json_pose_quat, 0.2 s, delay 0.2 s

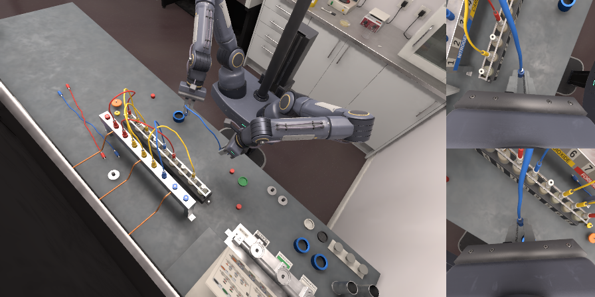R 426 -120 172, 39 14 -91, 63 -76 16, 11. L 460 129 189, 16 -39 -91, -96 -26 -6, 11. Base. Camera 903 345 956, -49 -24 -84, -67 72 18
{"right": {"position": [0.426, -0.120, 0.172], "rotation": [0.004, 0.914, 0.345, 0.215], "gripper": 0.011}, "left": {"position": [0.460, 0.129, 0.189], "rotation": [0.108, 0.771, -0.599, 0.188], "gripper": 0.011}, "base": [0.000, 0.000, 0.000]}

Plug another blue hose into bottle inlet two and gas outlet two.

{"right": {"position": [0.468, -0.044, 0.193], "rotation": [-0.018, 0.934, 0.176, 0.311], "gripper": 0.000}, "left": {"position": [0.511, 0.159, 0.218], "rotation": [0.171, 0.781, -0.532, 0.279], "gripper": 0.000}}
